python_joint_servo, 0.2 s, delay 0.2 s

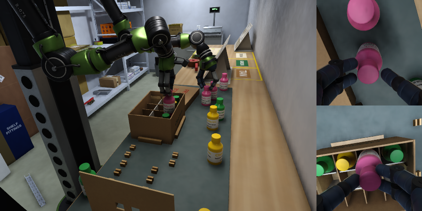R joints -17 12 99 36 -93 118, 517 -20 201, 1 -2 -100, -6 -100 2, 19, tips 0 -19 145, 12 17 147, -12 17 146. L joints 8 18 76 27 -63 136, 634 259 119, 0 0 -100, 87 -50 0, 31, tips 0 25 145, 12 -24 147, -12 -24 147. Torso joints 812. Base. Camera 734 -699 496, -33 83 -45, 94 33 -7
right.servo_j([-0.305, 0.202, 1.719, 0.621, -1.616, 2.058])
right.gripper.move(0.019)
right.move_thumb(0.000, -0.019, 0.145)
right.move_index(0.012, 0.017, 0.147)
right.move_middle(-0.012, 0.017, 0.146)
left.servo_j([0.148, 0.312, 1.322, 0.465, -1.098, 2.370])
left.gripper.move(0.031)
left.move_thumb(0.000, 0.025, 0.145)
left.move_index(0.012, -0.024, 0.147)
left.move_middle(-0.012, -0.024, 0.147)
torso.move(0.812)
base.move(0.000, 0.000, 0.000)

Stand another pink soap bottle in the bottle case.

right.servo_j([-0.304, 0.175, 1.565, 0.623, -1.467, 1.951])
right.gripper.move(0.004)
right.move_thumb(0.000, -0.006, 0.140)
right.move_index(0.012, 0.004, 0.142)
right.move_middle(-0.012, 0.007, 0.142)
left.servo_j([0.148, 0.312, 1.311, 0.468, -1.084, 2.363])
